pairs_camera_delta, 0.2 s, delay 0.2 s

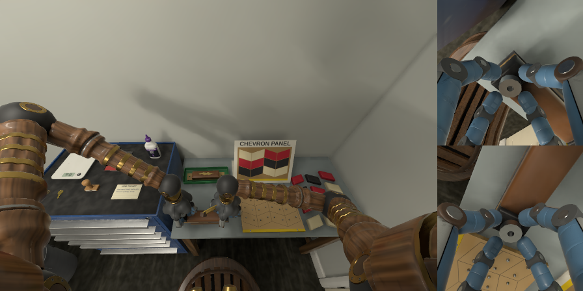R 33 339 772, 0 68 73, 27 -71 65, 36, tips 0 -28 179, 28 0 179, -1 28 178, -28 -1 178. L -178 340 771, 0 69 72, -3 -72 69, 38, tips 0 29 179, 29 0 179, 0 -29 179, -29 0 179. Base. Camera 886, 0 -68 -73

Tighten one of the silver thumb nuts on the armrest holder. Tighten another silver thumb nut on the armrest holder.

R: position x=+0 y=+0 z=+0 rotation rx=-0.5 ry=-33.3 rz=-35.4 grip=+2 thumb thumb_x=+0 thumb_y=+0 thumb_z=+0 index index_x=+1 index_y=+0 index_z=+0 middle middle_x=+1 middle_y=+1 middle_z=+0 ring ring_x=-1 ring_y=+1 ring_z=+0 | L: position x=+1 y=+0 z=-1 rotation rx=+0.2 ry=-33.5 rz=-35.5 grip=+1 thumb thumb_x=+0 thumb_y=+0 thumb_z=+0 index index_x=+0 index_y=-1 index_z=+1 middle middle_x=+0 middle_y=+0 middle_z=+0 ring ring_x=+0 ring_y=+0 ring_z=+0 | base forward=+0 left=+0 turn_left=+0.0
